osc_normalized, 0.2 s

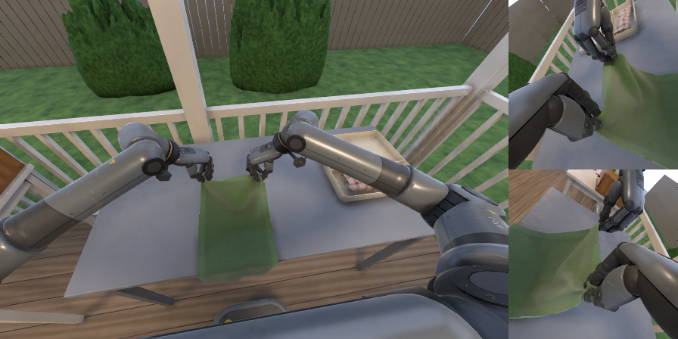R 498 -81 990, -4 1 -100, 27 96 0, 1, tips 15 37 124, 24 53 126, 6 57 125, -13 47 121. L 506 96 1004, -4 -3 -100, -53 85 0, 0, tips 17 -40 123, 24 -55 125, 6 -54 126, -13 -47 121. Base. Head -8 50. Camera 126 -11 1477, 64 -9 -77, -14 -99 0

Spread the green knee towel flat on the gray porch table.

[0.198, 0.000, -0.192, -0.001, -0.098, -0.022, 1.00, 0.000, 0.000, 0.000, 0.000, 0.000, 0.000, 0.000, 0.000, 0.000, 0.000, 0.000, 0.000, 0.211, -0.003, -0.206, 0.009, -0.096, 0.128, 1.00, 0.000, 0.000, 0.000, 0.000, 0.000, 0.000, 0.000, 0.000, 0.000, 0.000, 0.000, 0.000, 0.000, 0.000, 0.000, 0.000, 0.000]
